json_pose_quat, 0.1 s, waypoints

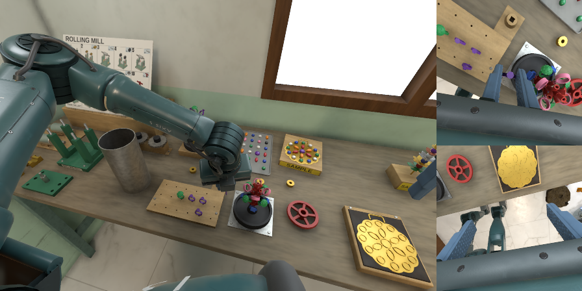R 377 -299 286, 0 0 -100, 0 -100 0, 110. L 421 91 126, 29 4 -96, 37 -93 7, 22. Base. Head 16 41. Camera 110 23 547, 72 20 -66, 27 -96 0
{"right": {"position": [0.377, -0.299, 0.286], "rotation": [0.001, 1.000, -0.001, 0.000], "gripper": 0.110}, "left": {"position": [0.421, 0.091, 0.126], "rotation": [0.009, 0.971, 0.191, 0.146], "gripper": 0.022}, "base": [0.000, 0.000, 0.000], "head": [0.276, 0.721]}

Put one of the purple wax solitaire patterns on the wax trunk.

{"right": {"position": [0.376, -0.299, 0.285]}, "left": {"position": [0.434, 0.086, 0.142], "rotation": [0.012, 0.968, 0.224, 0.114], "gripper": 0.021}, "head": [0.263, 0.721]}
